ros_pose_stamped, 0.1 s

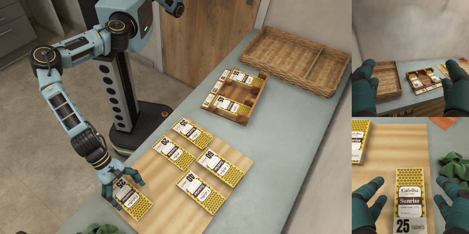R 251 -734 904, 55 -28 -79, -46 -89 0, 85, tips 19 -51 131, 19 51 131, -19 51 131, -19 -51 131. L 354 272 1228, 75 -66 -7, -65 -76 5, 112, tips 19 66 131, 19 -66 131, -19 -66 131, -19 66 131. Base. Camera 471 -986 1687, -13 60 -79, 98 22 0
right_pose: {position: {x: 0.2509, y: -0.7335, z: 0.9041}, orientation: {x: 0.919, y: -0.226, z: 0.316, w: 0.076}}
right_gripper: {position: 0.0854}
right_thumb: {thumb_x: 0.0186, thumb_y: -0.0509, thumb_z: 0.1308}
right_index: {index_x: 0.0186, index_y: 0.0508, index_z: 0.1313}
right_middle: {middle_x: -0.0186, middle_y: 0.0508, middle_z: 0.1314}
right_ring: {ring_x: -0.0186, ring_y: -0.0510, ring_z: 0.1312}
left_pose: {position: {x: 0.3543, y: 0.2722, z: 1.2276}, orientation: {x: 0.692, y: -0.239, z: 0.632, w: 0.255}}
left_gripper: {position: 0.1117}
left_thumb: {thumb_x: 0.0186, thumb_y: 0.0661, thumb_z: 0.1310}
left_index: {index_x: 0.0186, index_y: -0.0662, index_z: 0.1310}
left_middle: {middle_x: -0.0186, middle_y: -0.0662, middle_z: 0.1310}
left_ring: {ring_x: -0.0186, ring_y: 0.0662, ring_z: 0.1310}
base: {forward: 0.0000, left: 0.0000, turn_left: 0.000}

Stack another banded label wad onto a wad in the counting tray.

right_pose: {position: {x: 0.2511, y: -0.7333, z: 0.8963}, orientation: {x: 0.919, y: -0.226, z: 0.316, w: 0.076}}
right_gripper: {position: 0.0857}
right_thumb: {thumb_x: 0.0186, thumb_y: -0.0503, thumb_z: 0.1307}
right_index: {index_x: 0.0186, index_y: 0.0506, index_z: 0.1312}
right_middle: {middle_x: -0.0186, middle_y: 0.0510, middle_z: 0.1312}
right_ring: {ring_x: -0.0186, ring_y: -0.0517, ring_z: 0.1310}
left_pose: {position: {x: 0.3541, y: 0.2720, z: 1.2277}, orientation: {x: 0.692, y: -0.239, z: 0.632, w: 0.255}}
base: {forward: -0.0001, left: 0.0000, turn_left: 0.000}
